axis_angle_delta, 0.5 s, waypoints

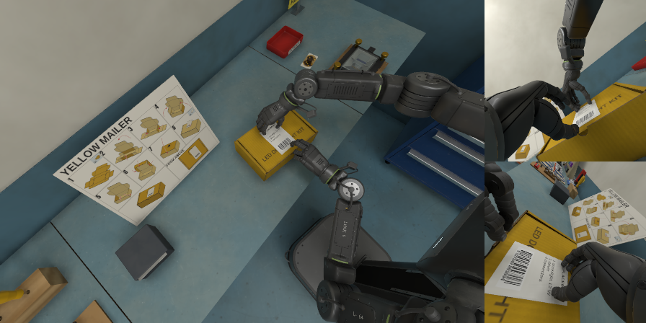R 614 30 91, 1 1 -100, 31 95 1, 39, tips 12 13 104, 18 66 106, 3 65 105, -11 66 102, -23 68 92. L 489 28 118, 73 2 -68, -68 -10 -73, 36, tips 13 -15 104, 20 -63 106, 5 -63 105, -9 -34 55, -18 -33 50. Base. Camera 348 357 800, 31 -22 -93, -64 -77 -3

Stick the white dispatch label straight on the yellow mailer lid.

right position: -1.1 0.0 0.8; rotation: -0.74 0.66 -0.16 0.8; gripper: 4.3; thumb: 0.1 0.0 0.0; index: 0.0 0.0 -0.1; middle: -0.1 0.7 0.2; ring: 0.0 0.0 0.0; little: 0.0 0.0 0.0
left position: -0.2 4.7 1.0; rotation: 0.24 0.16 -0.96 11.2; gripper: 3.6; thumb: 0.0 0.0 0.0; index: 0.0 0.0 0.0; middle: 0.0 0.0 0.0; little: 0.0 0.0 0.0
